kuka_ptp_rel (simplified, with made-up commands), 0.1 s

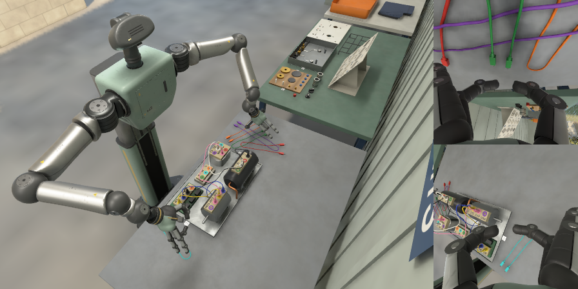R joints 81 85 -87 116 -47 10 -168, 521 -322 249, 40 49 -77, 42 -85 -32, 22, tips 0 -21 129, 23 101 131, 0 19 130, -23 103 129. L joints 85 68 -124 108 -54 -43 100, 454 496 47, 28 42 -86, -89 46 -6, 21, tips 0 20 129, 23 -101 131, 0 -18 131, -23 -103 129. Torso joints 820. Base. Camera 905 -640 1247, -38 54 -75, 84 55 -4

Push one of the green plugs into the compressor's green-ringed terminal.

R: GRIP(21.5)
L: PTP_REL {A1 -0.63, A2 -0.23, A3 -0.20, A4 -0.47, A5 1.30, A6 -0.16, A7 -1.05}
L: GRIP(20.9)
